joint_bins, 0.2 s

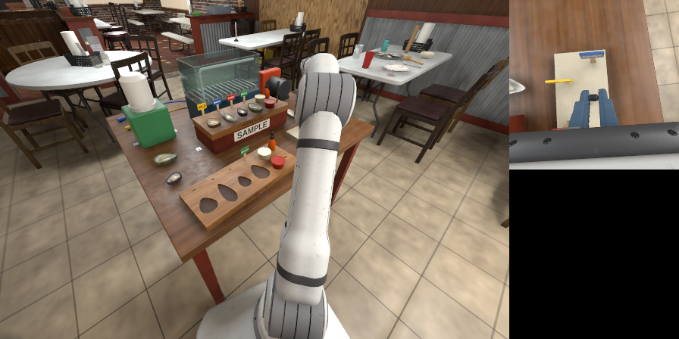R joints 35 33 69 -22 58 50, 587 -462 111, 10 -46 -88, -98 -22 0, 12. Torso joints 261. Base. Camera -1 115 498, 67 -31 -68, -42 -91 0

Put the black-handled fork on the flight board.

128 128 128 128 128 128 20 128 128 128 128
